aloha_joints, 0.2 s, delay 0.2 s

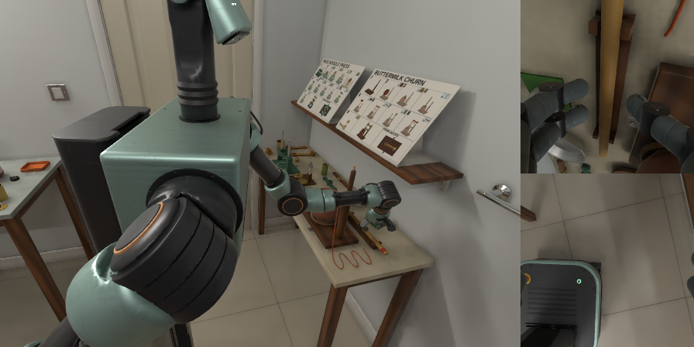R joints -51 10 136 6 -63 93, 241 -250 50, 37 4 -93, 9 -100 0, 126, tips 0 -75 146, 12 74 147, -12 74 147. L joints 31 5 66 -18 -87 15, 611 375 87, 15 39 -91, -93 -25 -26, 29, tips 0 23 146, 12 -23 147, -12 -22 147. Torso joints 759. Base. Camera 155 -434 758, 1 88 -48, 100 1 3
[0.537, 0.095, 1.160, -0.316, -1.525, 0.254, 0.23, 0.000, 0.023, 0.146, 0.012, -0.023, 0.147, -0.012, -0.022, 0.147, -0.891, 0.178, 2.375, 0.098, -1.093, 1.616, 1.00, 0.000, -0.075, 0.146, 0.012, 0.074, 0.147, -0.012, 0.074, 0.147, 0.759, 0.000, 0.000, 0.000]

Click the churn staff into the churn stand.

[0.572, 0.096, 0.975, -0.326, -1.372, 0.302, 0.23, 0.000, 0.024, 0.146, 0.012, -0.023, 0.147, -0.012, -0.023, 0.147, -0.891, 0.179, 2.375, 0.098, -1.092, 1.616, 1.00, 0.000, -0.075, 0.146, 0.012, 0.074, 0.147, -0.012, 0.074, 0.147, 0.759, 0.000, 0.000, 0.000]
